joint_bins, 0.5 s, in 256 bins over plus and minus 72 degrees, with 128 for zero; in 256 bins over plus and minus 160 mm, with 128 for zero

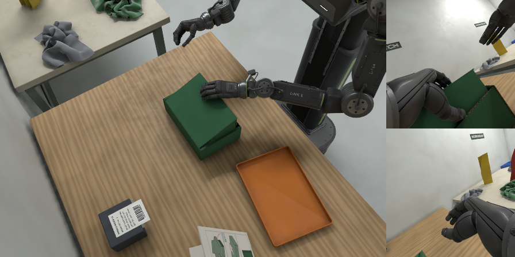R joints -9 43 -24 125 -35 -49 142, 495 -230 983, 80 47 -38, 55 -82 14, 16, tips 12 25 105, 17 54 106, 3 53 105, -10 54 102, -23 56 92. L joints 12 22 -49 99 -34 -16 69, 497 -35 896, 51 -50 -70, -67 29 -69, 52, tips 15 -5 105, 18 -70 105, 3 -70 105, -10 -69 102, -23 -66 92. Torso joints 802. Base. Camera 864 566 1872, -21 -45 -87, -85 52 -6

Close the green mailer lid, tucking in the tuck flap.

128 128 128 128 128 128 128 50 128 128 128 128 128 128 128 128 128 128 128 128 128 128 128 149 141 100 143 162 94 115 181 130 134 128 128 121 128 128 123 128 128 125 129 128 125 128 128 128 128 128
